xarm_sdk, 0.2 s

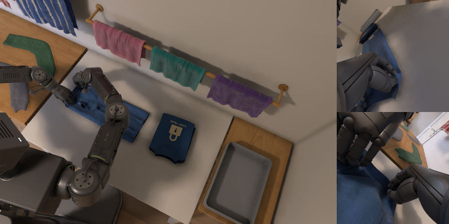R 571 114 812, 1 5 -100, 17 98 5, 3, tips 13 35 102, 17 48 104, 3 53 105, -11 50 102, -23 52 92. L 456 143 813, 0 -4 -100, 17 98 -4, 0, tips 14 -39 100, 17 -51 104, 3 -50 104, -10 -49 102, -24 -50 92. Base. Camera 6 -435 1999, 43 5 -90, 28 -96 8
right.set_servo_cartesian([570.8, 113.9, 812.3, 177.0, 0.2, 170.3])
right.set_gripper_position(30)
right.move_thumb(13.3, 35.3, 101.9)
right.move_index(17.3, 48.3, 104.5)
right.move_middle(3.3, 53.2, 104.7)
right.move_ring(-10.6, 49.6, 102.3)
right.move_little(-23.3, 51.6, 91.9)
left.set_servo_cartesian([456.3, 143.0, 813.3, -177.5, 0.2, 170.0])
left.set_gripper_position(0)
left.move_thumb(14.1, -38.5, 100.2)
left.move_index(16.9, -50.6, 104.2)
left.move_middle(3.0, -50.0, 103.9)
left.move_ring(-10.4, -48.7, 102.3)
left.move_little(-23.5, -50.1, 91.9)
base.move(0.0, 0.0, 0.0)

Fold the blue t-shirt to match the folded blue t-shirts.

right.set_servo_cartesian([571.2, 109.5, 808.4, 177.3, 0.1, 170.3])
right.set_gripper_position(0)
right.move_thumb(14.3, 47.3, 96.9)
right.move_index(17.3, 39.3, 101.5)
right.move_middle(3.3, 49.2, 103.7)
right.move_ring(-10.6, 47.5, 102.2)
right.move_little(-23.4, 48.7, 91.9)
left.set_servo_cartesian([456.1, 139.9, 810.6, -177.6, 0.1, 169.9])
left.move_thumb(16.1, -55.5, 92.2)
left.move_index(17.0, -36.6, 99.2)
left.move_middle(4.1, -44.3, 102.7)
left.move_ring(-10.4, -47.0, 102.3)
left.move_little(-23.5, -48.8, 91.9)
